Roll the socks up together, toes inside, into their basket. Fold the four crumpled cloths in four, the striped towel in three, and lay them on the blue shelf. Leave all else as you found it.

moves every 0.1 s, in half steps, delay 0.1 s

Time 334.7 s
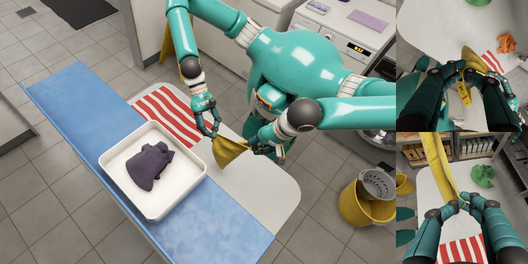C556 R518681371534572440418492444000t500497645i512504646m488504647e486614476 L550663345479596519402479498000t500501644i512500647m488498646e636601336

R501496512509496509500 L510514499508472499500
R501490512507496509500 L510510499506474501500
R501492512509496509500 L510510499506474501500
R501494512509496509500 L512510499506474501500e521510494
R501494510509498509500e514480498 L510512499506476499500e519514490
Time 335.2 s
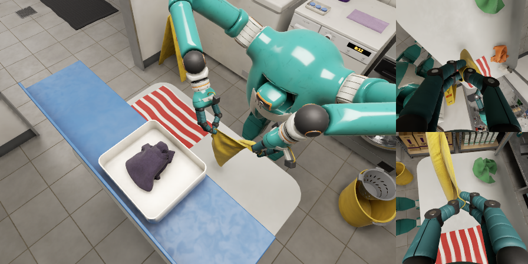C556 R518679374529579447421489440000t500498645i512504646m488504647e489610475 L552666345474595520406480472000t500501644i512500647m488498646e641603334

R503492512507498507500e516480496 L510512499506478499500
R503490510507496507500 L508508499506478501500
R501494512507496507500 L510510501506478501500
R503494512507498507500e502496500 L510512499506478499500e517512494
R503494510507498507500 L510510499506480499500e517516490
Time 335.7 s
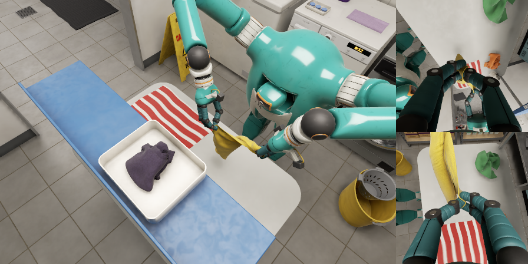C556 R518677377525584453423488437000t500498645i512504646m488504647e492605475 L554669345470593519413482454000t500501644i512500646m488499646e646605333

R501494510507498507500i500477486e500500498 L510510499506480499500e517514492
R503492510507498507500e502496502 L508508499504480502500
R501494512507498505500e506492501 L508508499504480502500
R503494510507496505500 L510510499504482500500
R503492508507496507500 L510508499506482499500
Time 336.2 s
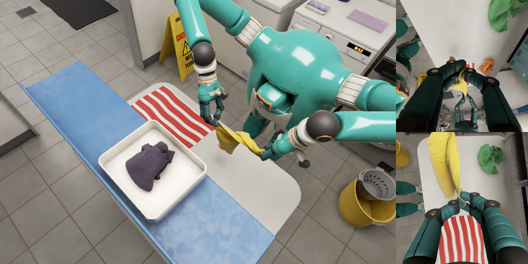C556 R519675380520589459425487435000t500499645i512504646m488504647e493604475 L557672344466592517425484436000t500501644i512499647m488499646e651608331

R503494510507498507500 L508508499506482499500
R501494510505498506500 L508508499504484500500
L506506499502490500500
L502502500
hold
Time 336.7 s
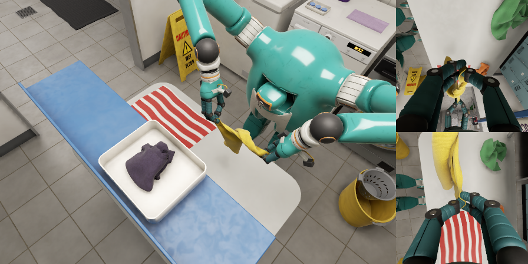C556 R520674382517592464428486432000t500499645i512504646m488504647e495602474 L559674344464592516434487426000t500501644i512500646m488499646e654608331

hold
hold
hold
hold
hold
